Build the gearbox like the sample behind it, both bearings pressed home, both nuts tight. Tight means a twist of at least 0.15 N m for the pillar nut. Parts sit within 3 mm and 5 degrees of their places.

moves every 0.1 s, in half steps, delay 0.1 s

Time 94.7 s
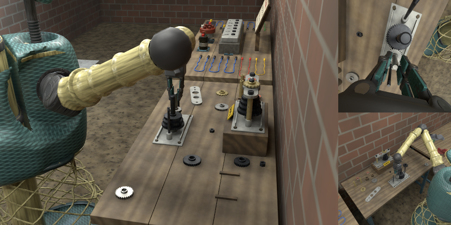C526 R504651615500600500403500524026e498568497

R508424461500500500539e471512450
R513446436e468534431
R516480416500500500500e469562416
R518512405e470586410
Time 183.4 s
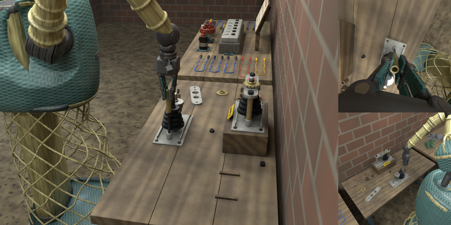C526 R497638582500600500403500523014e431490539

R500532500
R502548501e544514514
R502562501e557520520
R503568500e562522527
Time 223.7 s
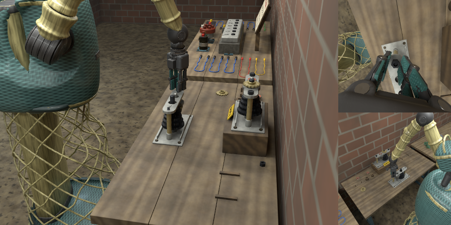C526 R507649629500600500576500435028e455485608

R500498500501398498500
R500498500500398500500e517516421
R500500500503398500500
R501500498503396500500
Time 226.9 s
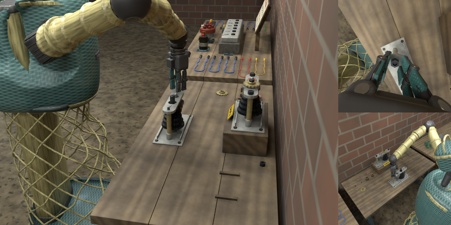C526 R507649629500600500562500422028e472541525

hold
R499498502500502500472
hold
R500500500
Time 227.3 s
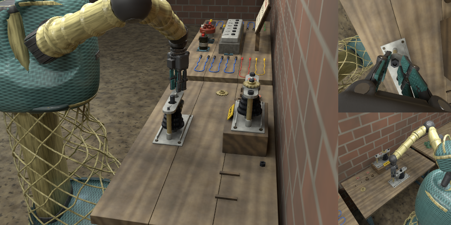C526 R507649629500600500565500424022e472542525

hold
R500500503500502500500
R500500503500520500500
R500500503500544500500e499494504
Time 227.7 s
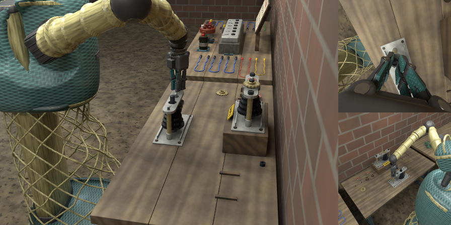C526 R507649629500600500564500423016e472541525

R499500502500570500500
R499500502500592500500e497480510
R500500503500602500500
R500500503500604500500e498474516
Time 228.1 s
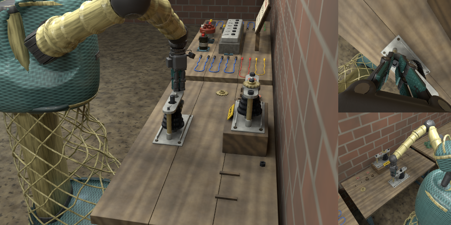C526 R507649629500600500519500402016e472538527

R500500503499604502500
R499500504499604502500e499474522
R499500504500604500500
R499500504500604500500e497470522
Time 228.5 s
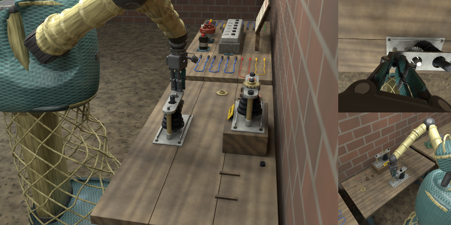C526 R507649629500600500443500418016e471532530

R499500504499602502500
R499500504499604502500e496466527
R499500504499604502500e496468529
R499500504499604502500e495464531
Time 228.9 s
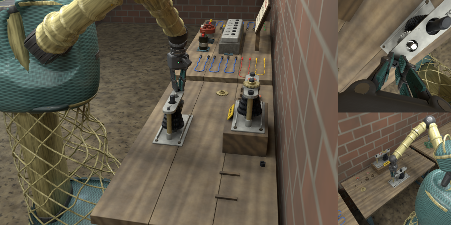C526 R507649629500600500401500483015e470525536

R499500504499604502500
R498500506499606502500e493458541
R498500506499608502500e493458544
R498500506499608502500e493456549
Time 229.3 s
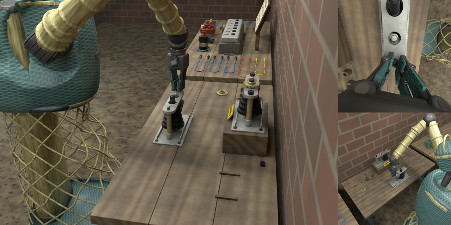C526 R507649629500600500414500550015e468516544

R498500506499608502500
R498500506499608502500e489452561
R497500508499608502500
R497500508500608500500e488452572
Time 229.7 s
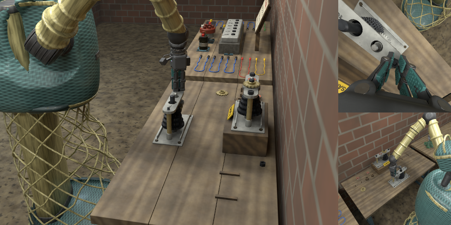C526 R507649629500600500479500598015e466506555

R495500507499610502500e486454576
R495500507499608502500e484456584
R495502507499608502500e484460589
R494502508499610502500e484464592
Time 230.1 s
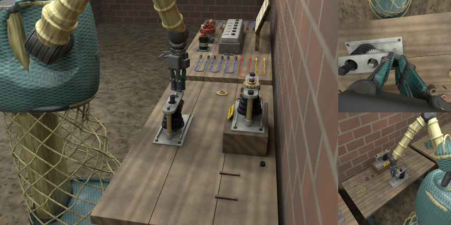C526 R507649628500600500566500575015e463495572

R494502508499610502500e484468592
R494502508499608502500e484474589
R494502508498608503500e486480586
R494502508498608503500e485486583
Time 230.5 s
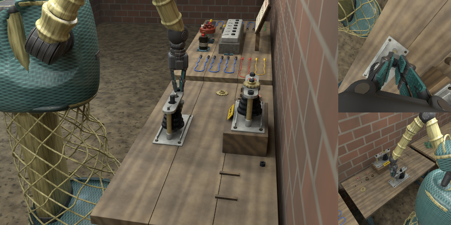C526 R507649628501600500599499511015e459488591

R494502508500600503500e485488580
R493502510500580503500e486492578
R493502510499552502500e490496566
R493502510499524502500e496500537
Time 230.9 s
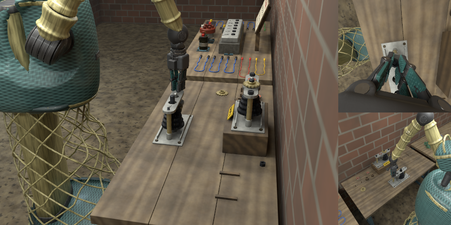C526 R508649628501600500575500434015e455485609

Re500502510
hold
hold
R499498502500500500500
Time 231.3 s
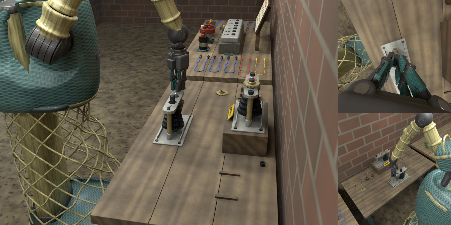C526 R508649628501600499567499426015e454485614

hold
hold
hold
R500500500500500500500
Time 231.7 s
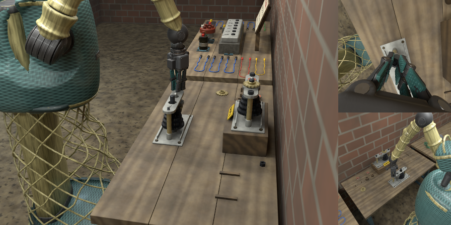C526 R508649628501600499567499426015e454485614

hold
hold
hold
R500500500500500500513
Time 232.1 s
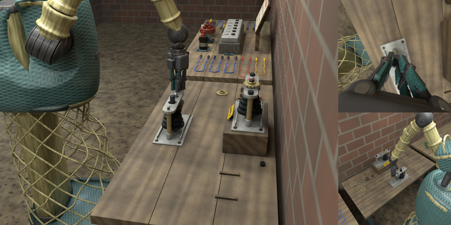C526 R508649628501600499567499426015e454485614

hold
hold
hold
R499500502500496500500
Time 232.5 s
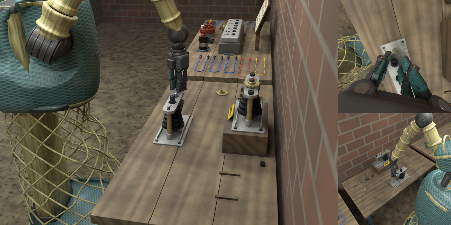C526 R508649628501600499567499425028e454485614

R497500505502478501500
R494502508503456502500
R497502505502430501500e514506446
R499500502501408498500
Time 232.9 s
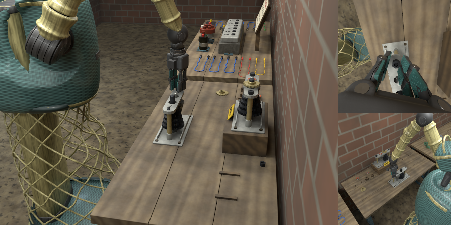C526 R507649629500600500579500438028e455485610

R500500503503400500500
R500500503503398500500e518516419
R501500498501398498500
R501498498501398498500e516524418
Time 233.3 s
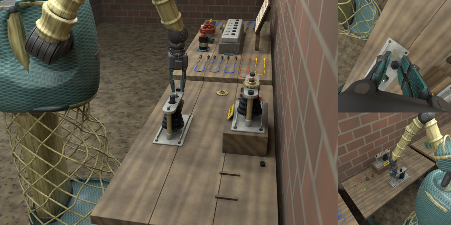C526 R507649629500600500599500517028e458488595

R499498502501396498500
R500500500500398500500e520534413
R501500498500398500500
R503500500503398500500
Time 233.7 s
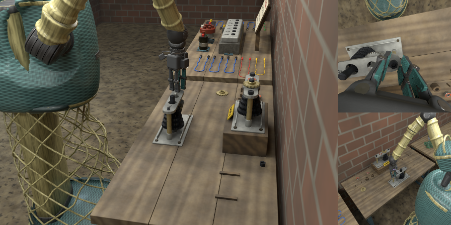C526 R507649629500600500557500582028e462494576

R500500500503398500500e516546418
R500498500500398500500e516550423
R500500500500398500500
R500500500501398498500e514548439
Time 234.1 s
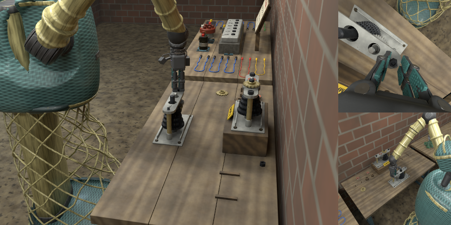C526 R507649629500600500481500598028e465504559

R499500502501398498500
R500500500501396498500e510546448
R500500500500398500500
R500500500500398500500e508544457
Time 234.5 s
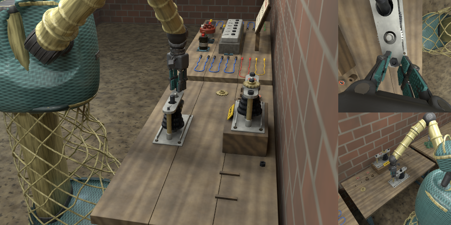C526 R507649629500600500417500555028e468514546

R499500502500398500500
R500500500501398498500e507542463
R500498500503396500500
R500500500500396500500e506538470
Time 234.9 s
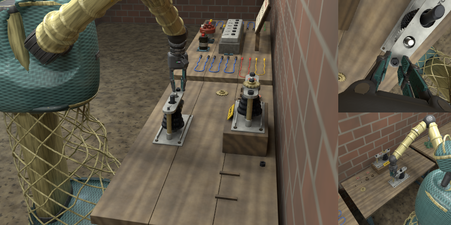C526 R507649629500600500402500480028e470523538

R500500500500398500500
R500500503500398500500e506534475
R500500500501398498500
R500502500501398498500e502530480
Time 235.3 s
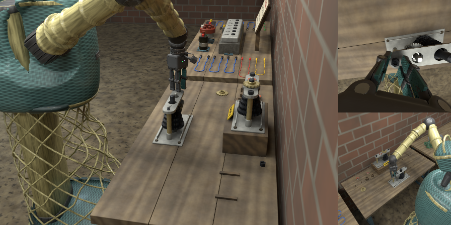C526 R507649629500600500445500416028e471531532

R500500500500396500500
R500500500500396500500e504530481
R500498500500396500500
R500500500500400500500e503526485
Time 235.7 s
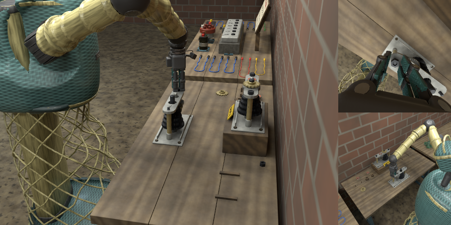C526 R507649629500600500522500402028e471537527

R499500502500424500500
R499504502502452501500
R500502500500476500500
R500500500500492500500
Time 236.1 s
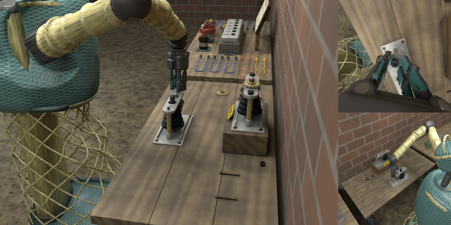C526 R507649629500600500566500425028e472541525

hold
R499498502500500500472
hold
R500500500
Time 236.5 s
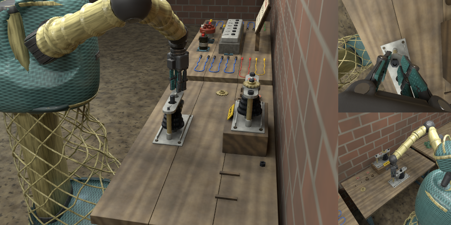C526 R507649629500600500568500426020e472541525

hold
R499500502500504500500
R500500503500522500500
R500500503500544500500e500494503
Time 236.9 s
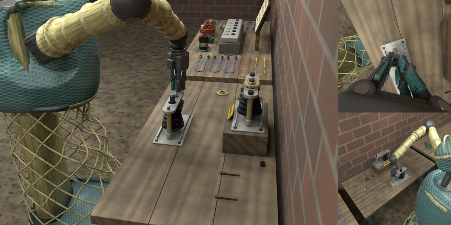C526 R507649629500600500565500424015e472541525

R500500503500570500500
R500500503500592500500e499480512
R500500503500602500500
R500500503499604502500e497474518
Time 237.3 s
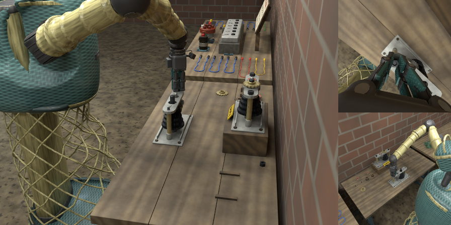C526 R507649629500600500513500401015e472538527

R500500503499604502500e497476518
R500500503500604500500
R499500504500604500500e498468523
R499500504499604502500
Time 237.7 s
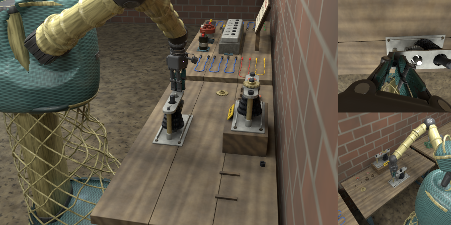C526 R507649629500600500438500421015e471532531

R499500504499604502500e497468525
R499500504499604502500
R499500504499604502500e496466529
R499500504499604502500
